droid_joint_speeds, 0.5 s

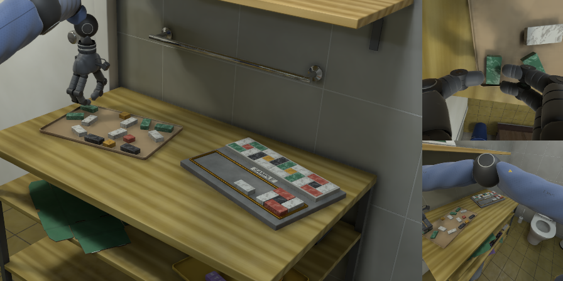R joints 106 -12 -124 46 -73 37 -42, 948 182 38, 0 1 -100, -98 -19 0, 26, tips 0 -25 159, 15 23 160, -15 23 160. Torso joints 540. Base. Camera -149 -1284 793, 69 57 -44, 66 -75 5

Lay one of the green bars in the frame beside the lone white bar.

[0.00, 0.01, 0.01, 0.02, 0.00, -0.01, 0.01, 0.83, 0.000, 0.000, 0.000, 0.000, 0.000, 0.000, 0.000, 0.000, 0.000, 0.000, 0.000, 0.000, 0.000]
